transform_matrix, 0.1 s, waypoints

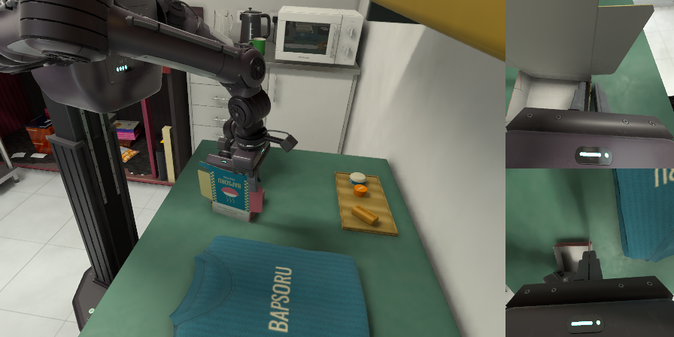R 492 -37 132, 4 13 -99, 5 -99 -13, 0. L 369 -7 24, 3 -64 -76, -100 -4 -1, 14. Base. Camera 724 -603 568, -33 78 -53, 91 41 4
right matrix: 0.998 0.046 0.038 0.492 0.041 -0.990 0.132 -0.037 0.043 -0.131 -0.990 0.132; gripper: 0.000
left matrix: 0.023 -0.999 0.029 0.369 -0.765 -0.036 -0.644 -0.007 0.644 -0.007 -0.765 0.024; gripper: 0.014
base: 0.000 0.000 0.000

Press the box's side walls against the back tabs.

right matrix: 0.999 0.045 0.030 0.492 0.041 -0.991 0.124 -0.037 0.035 -0.123 -0.992 0.132
left matrix: 0.020 -1.000 0.019 0.366 -0.770 -0.027 -0.638 0.024 0.638 -0.002 -0.770 0.053; gripper: 0.017
